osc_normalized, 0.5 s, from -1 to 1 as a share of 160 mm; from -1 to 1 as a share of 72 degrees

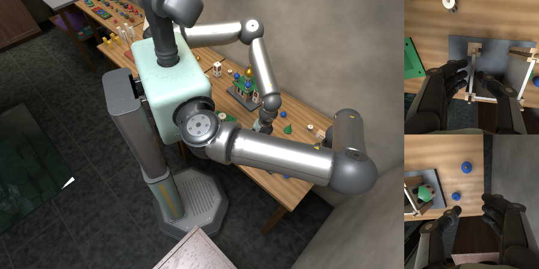R 524 -322 972, 0 0 -100, 36 -93 0, 39, tips 0 -29 145, 23 27 147, 0 28 147, -23 28 146. L 425 -64 901, 9 14 -99, 38 -92 -9, 15, tips 0 18 145, 23 -16 146, 0 -15 146, -23 -16 147. Base. Camera -33 -574 1865, 16 54 -82, 93 -36 -5

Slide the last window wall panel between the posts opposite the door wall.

[0.000, 0.000, 0.000, 0.000, 0.000, 0.000, 0.37, 0.000, 0.000, 0.000, 0.000, 0.000, 0.000, 0.000, 0.000, 0.000, 0.000, 0.000, 0.000, -0.013, 0.079, 0.171, 0.000, 0.000, 0.027, 0.47, 0.000, 0.034, 0.002, 0.000, -0.042, 0.000, 0.000, -0.049, 0.004, 0.000, -0.051, 0.000, 0.000, 0.000, 0.000]
